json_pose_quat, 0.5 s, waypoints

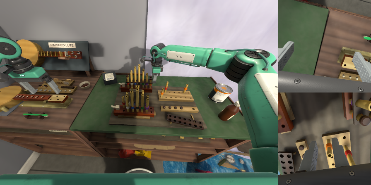R 688 -111 1110, 0 0 -100, 100 -7 0, 27. L 481 467 1200, 0 0 -100, 0 100 0, 110. Base. Camera 138 2 1522, 72 0 -70, -1 -100 0
{"right": {"position": [0.688, -0.111, 1.110], "rotation": [0.002, 0.732, 0.682, -0.001], "gripper": 0.027}, "left": {"position": [0.481, 0.467, 1.200], "rotation": [0.001, 0.000, -1.000, 0.001], "gripper": 0.110}, "base": [0.000, 0.000, 0.000]}

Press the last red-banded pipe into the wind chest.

{"right": {"position": [0.740, -0.224, 1.079], "rotation": [0.002, 0.725, 0.689, 0.000]}, "left": {"position": [0.481, 0.467, 1.201], "rotation": [0.000, 0.000, -1.000, 0.000]}}
